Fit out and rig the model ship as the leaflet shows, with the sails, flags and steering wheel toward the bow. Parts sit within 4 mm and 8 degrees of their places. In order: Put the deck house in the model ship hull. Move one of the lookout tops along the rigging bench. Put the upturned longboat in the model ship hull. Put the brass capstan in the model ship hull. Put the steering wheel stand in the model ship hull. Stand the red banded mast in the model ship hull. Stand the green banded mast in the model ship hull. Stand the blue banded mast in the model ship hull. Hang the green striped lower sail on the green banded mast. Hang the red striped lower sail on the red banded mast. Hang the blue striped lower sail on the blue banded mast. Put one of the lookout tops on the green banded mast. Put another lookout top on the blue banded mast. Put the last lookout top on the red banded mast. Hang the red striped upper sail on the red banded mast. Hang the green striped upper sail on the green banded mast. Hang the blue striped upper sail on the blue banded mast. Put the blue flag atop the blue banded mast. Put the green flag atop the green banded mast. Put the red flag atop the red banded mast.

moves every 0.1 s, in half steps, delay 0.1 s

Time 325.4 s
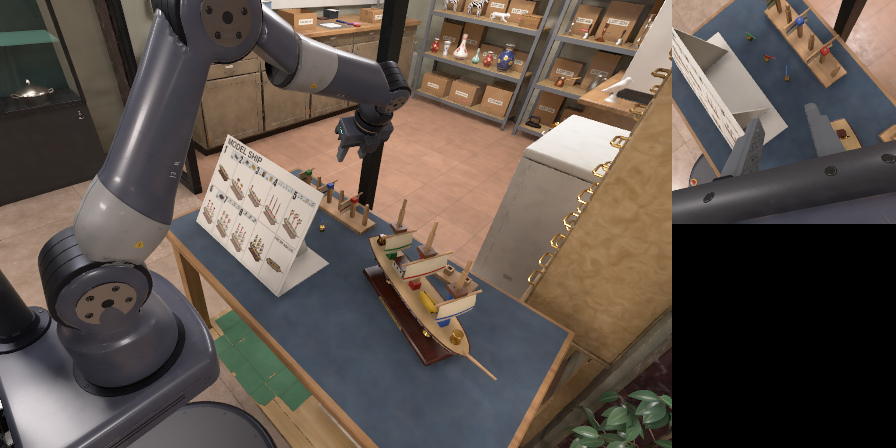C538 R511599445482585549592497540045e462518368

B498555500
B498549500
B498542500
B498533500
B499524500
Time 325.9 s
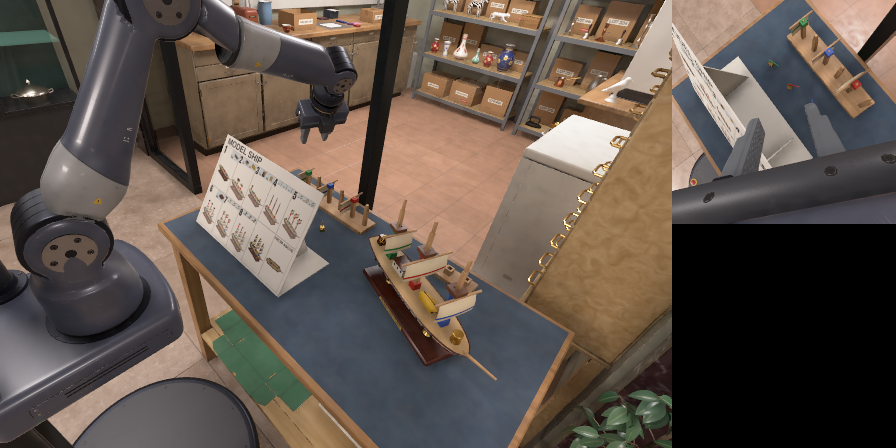C538 R489599465482586549592497540045e440518387

B500514500
hold
hold
hold
hold
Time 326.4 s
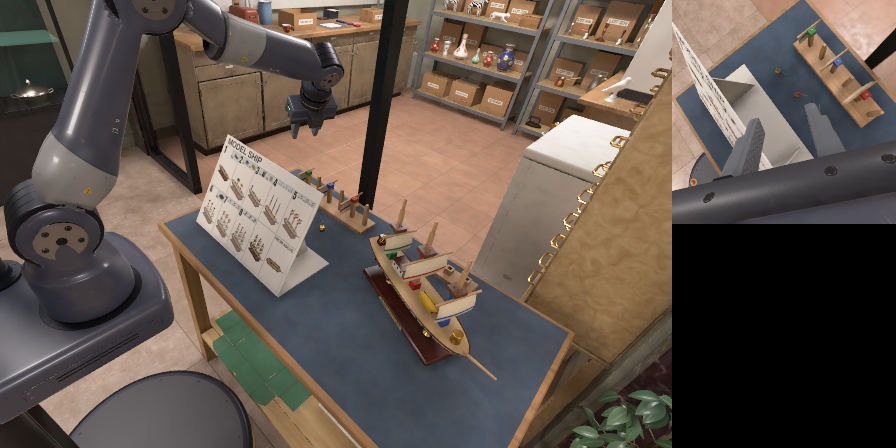C538 R485599469482585549592497540045e435518392

R507500504501492492500
R518504510499480483500
R528522517498466472500
R539540523499454464500
R546552527498446460500
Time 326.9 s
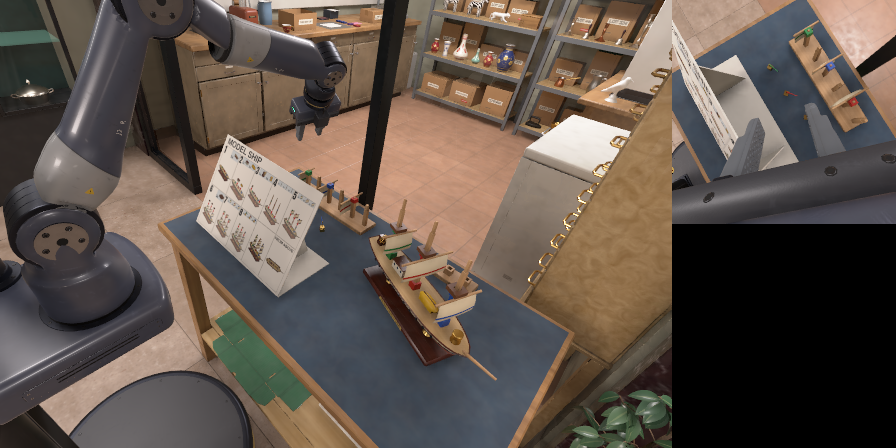C538 R488601471486588546584486553045e437520395

R549560530494442458500
R549564530492438458500
R550566528492438460500
R549568530489436461500
R549568530487438462500
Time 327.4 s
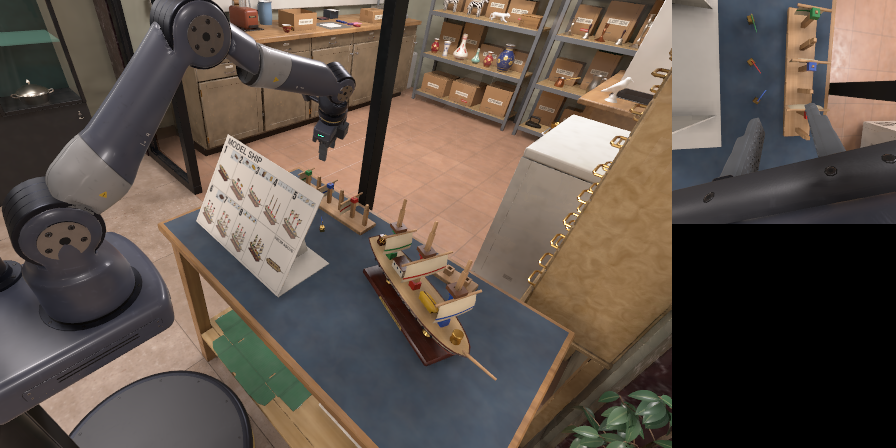C538 R502618480497593536533467588045e446533406

R550572528487436462500
R550572528484436465500
R549576530481434467500
R549578530481436469500
R546576527479440472500
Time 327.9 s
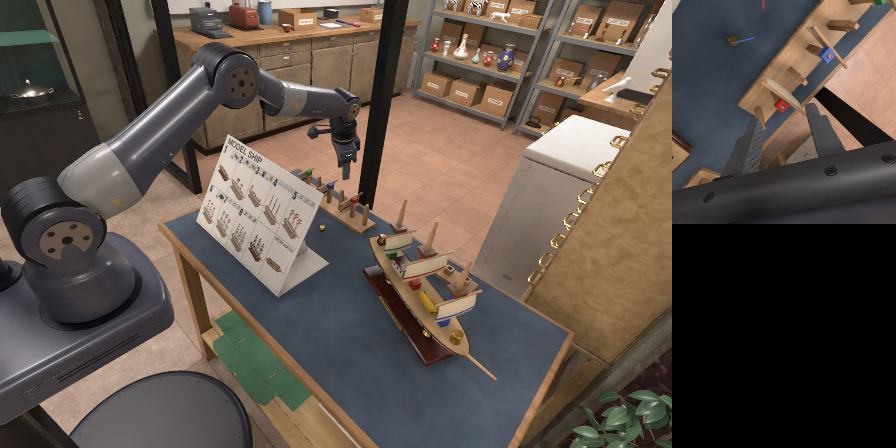C538 R516638489511596524467481592045e454553419

R539572523480446477500
R529558515486462483500
R517540507493478489500
R508520502497490495500
hold
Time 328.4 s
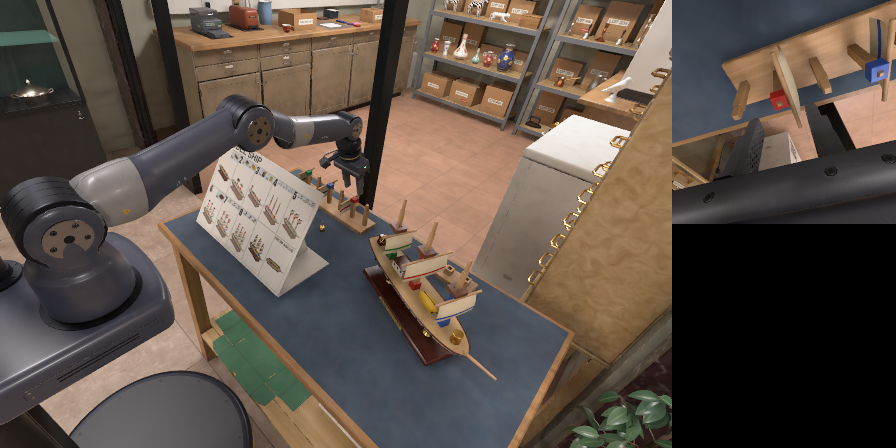C538 R525655495520597516430503571045e458577426

hold
R499498497500500500500
hold
R498502499
R501518498
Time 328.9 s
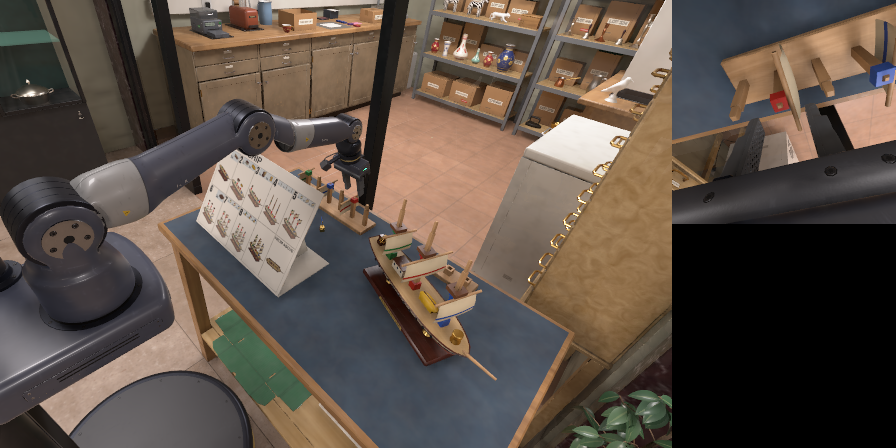C538 R526656495521597516429504570045e458579426

R501536498
R501538498
R499528497501498498500
R499514497
hold
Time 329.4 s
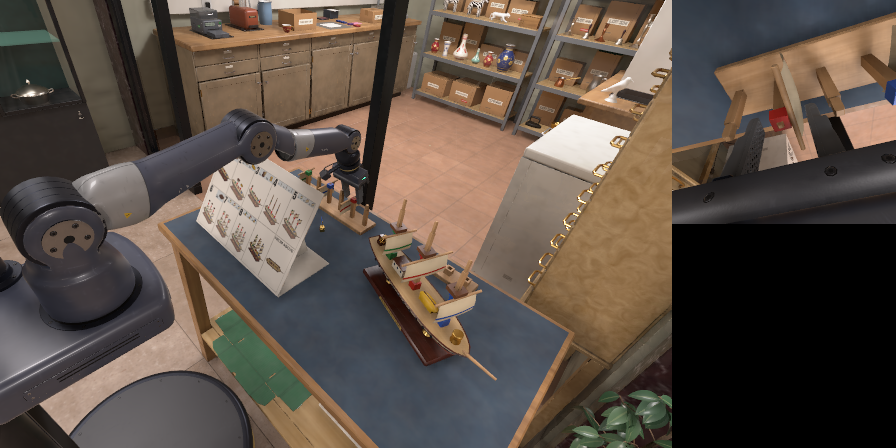C538 R526664495521597516428504570045e458584427

R499498497
R499498497500500500460
R499498497500500500460
R499498497500500500460
hold
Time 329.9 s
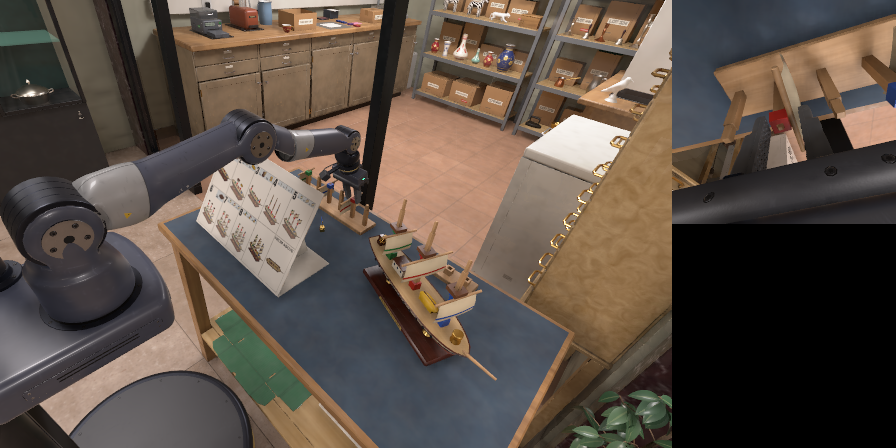C538 R526664495521597516428504569027e458584427

hold
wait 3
R500478500
R500454500
R500426500
R497410497
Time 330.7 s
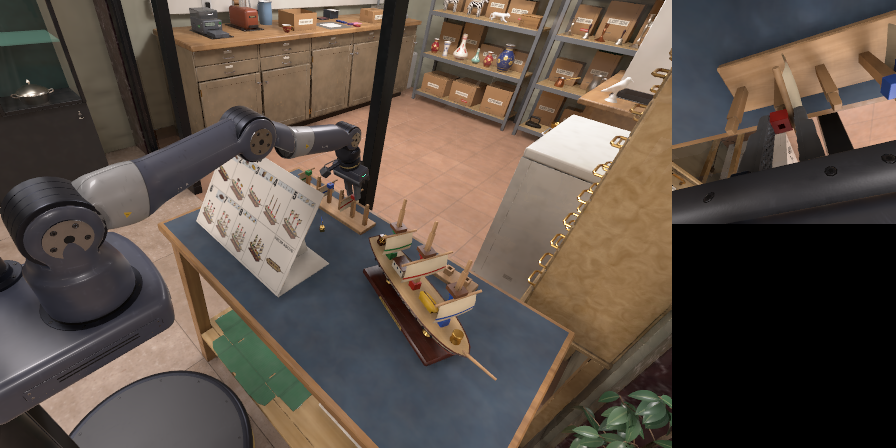C538 R526660496521596516428504570023e458581427

R494412492497490501500
R490420484493476502500
R484432476489458503500
R478438470485442501500
R475442465485434501500
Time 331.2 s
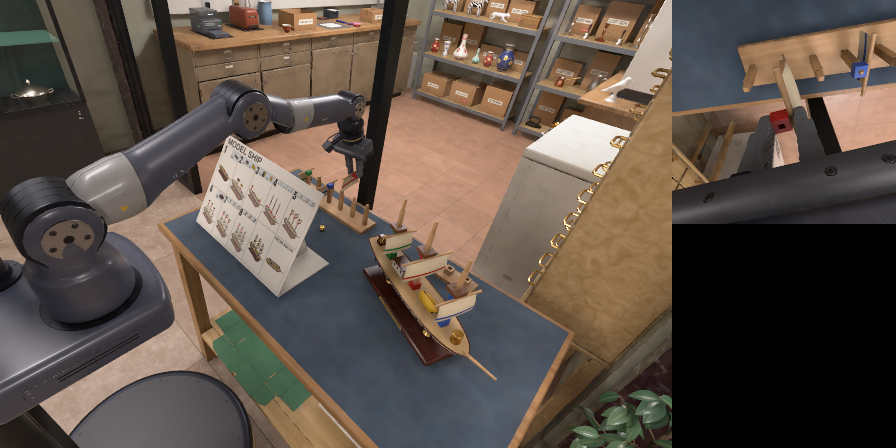C538 R524638493518597515417507555023e456567424

R474444462484430503500
R474448464486432504500
R473450466488432505500
R474446464489430507500
R474448462489430507500
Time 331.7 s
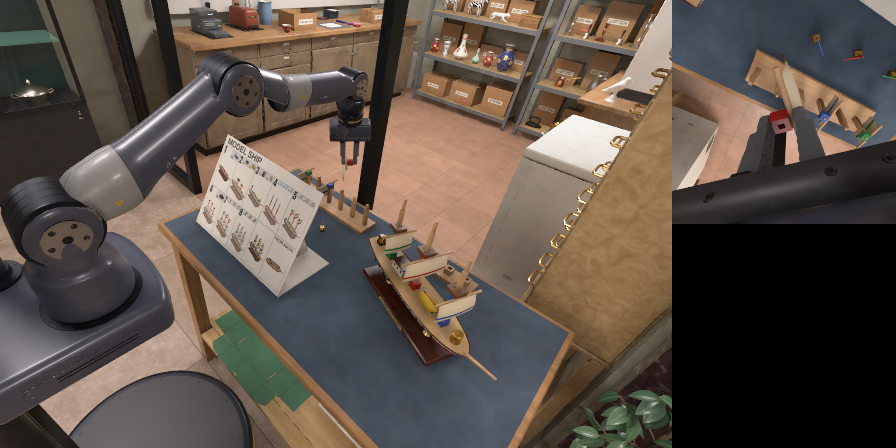C538 R517624484507599510401508494023e454554419

R475452465492430506500
R475452465493430508500
R474452464495430509500
R474452464499430510500
R474454464499430510500
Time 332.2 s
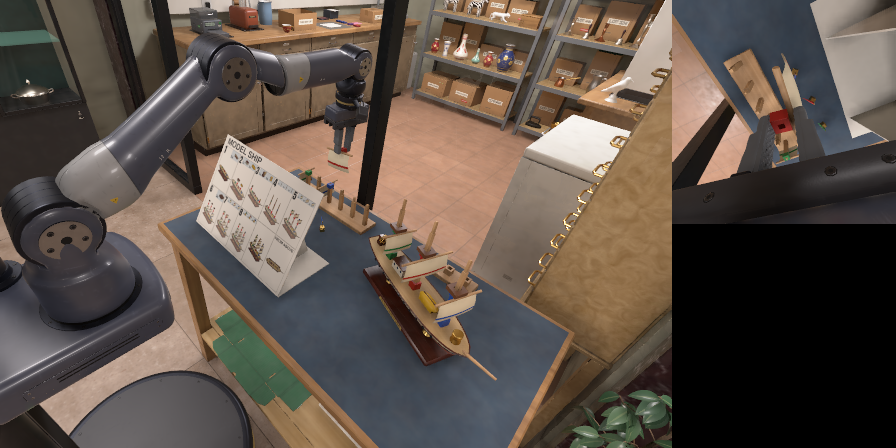C538 R510610474496600503425499434023e452546414

R475456465500430513500
R475456465502430513500
R474456464503430511500
R474456464505430512500
R474460464506432514500
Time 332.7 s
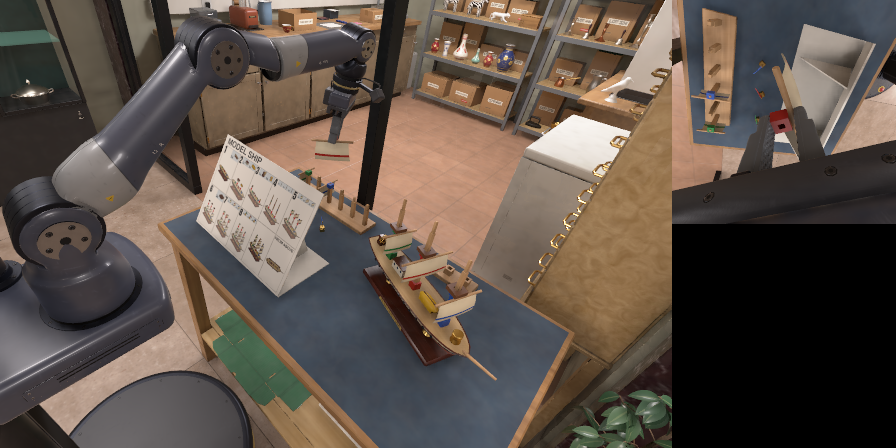C538 R503599465485599498482495402023e450539410

R477468467506438514500
R479474472507446513500
R484486478505460510500
R490496484504476508500
R494500492503488503500
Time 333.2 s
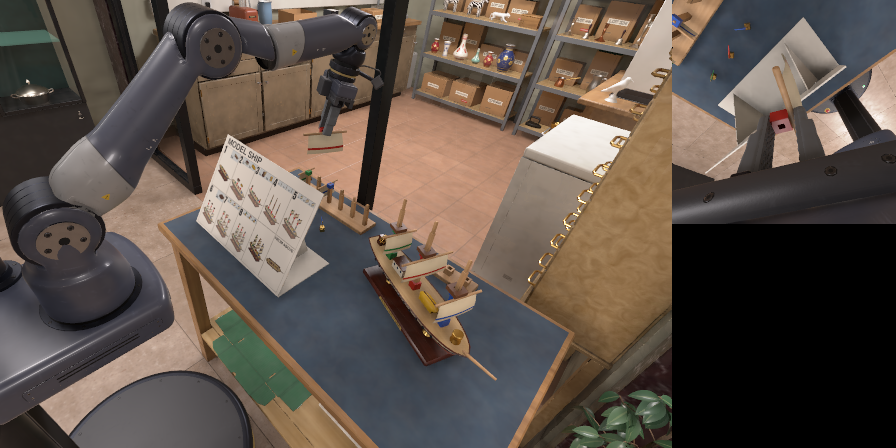C538 R498591458476597493535501406023e449535407

hold
R499498497500500500500
hold
hold
B500499500
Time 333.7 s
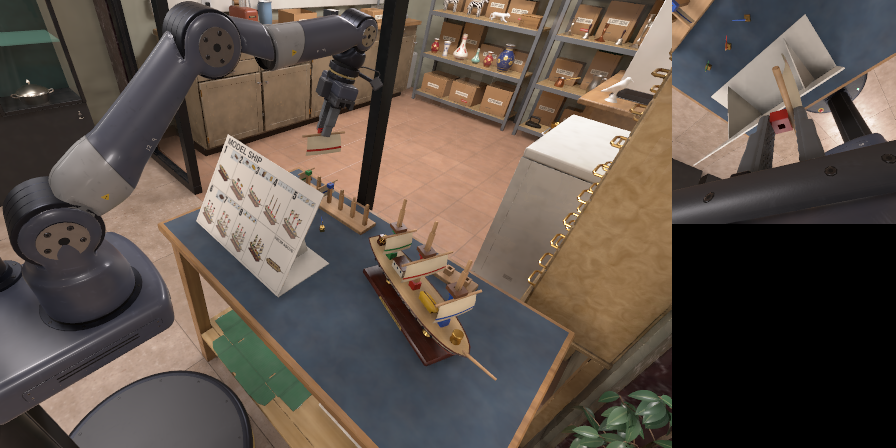C538 R497591457475597492540503408023e449535406

B500494500
B500485500
B500474500
B500463500
B500455500
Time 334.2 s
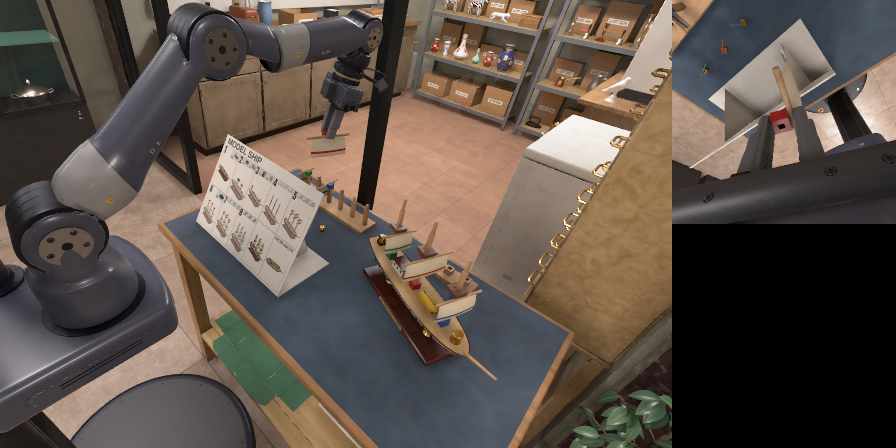C538 R501591453475597492540503408023e453535402

B500447499
B500441499
B500436500
B500435500
B500434500
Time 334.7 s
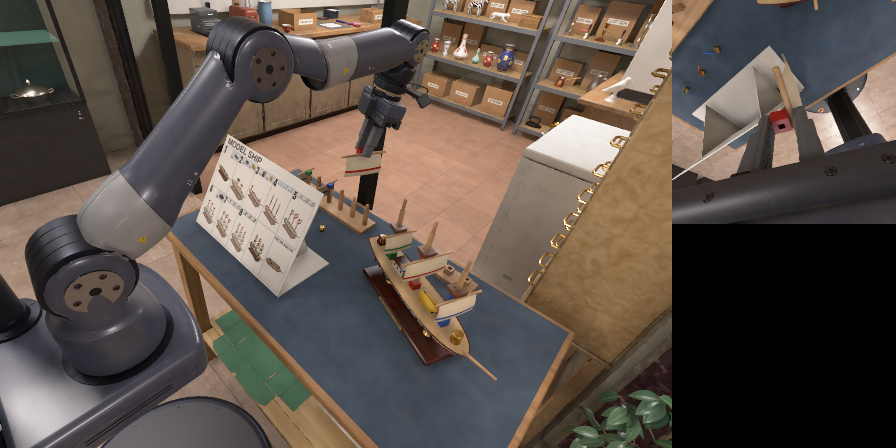C538 R523591432475597493540503408023e474535381

B500434499
B500437499
B500442500
B500449500
B500457500
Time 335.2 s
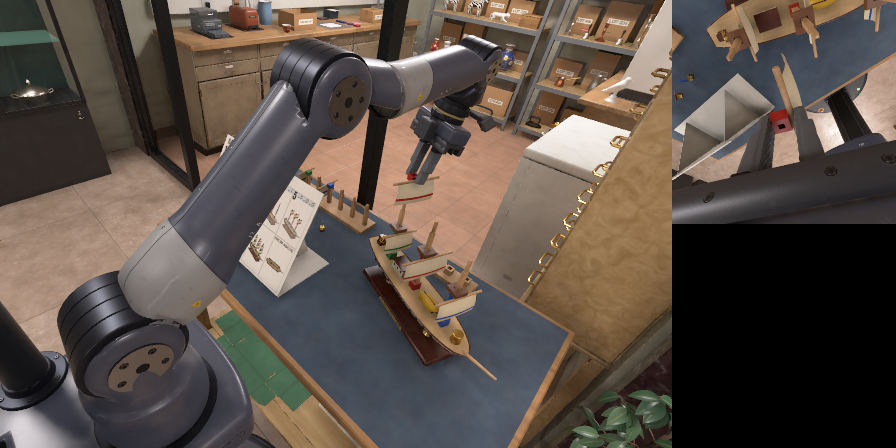C538 R548591407475597493539503408023e499535357

B500466500
B500476500
B500486499
hold
hold
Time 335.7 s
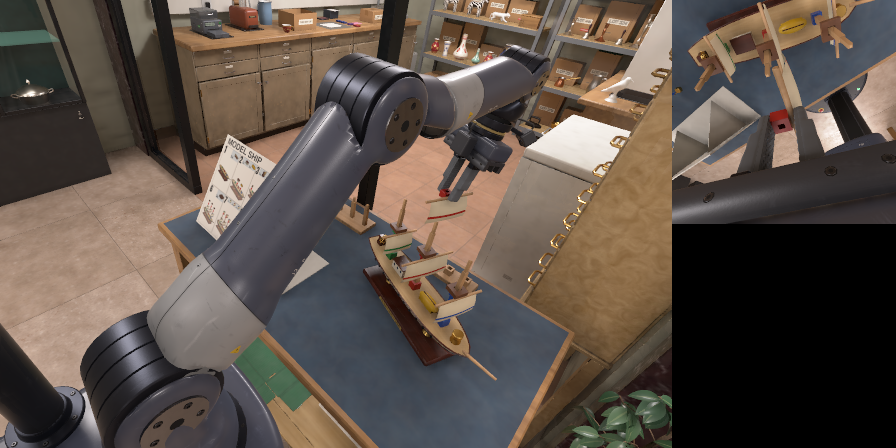C538 R560591395475597493539503408023e511535345

hold
hold
hold
R499514497
R499532497
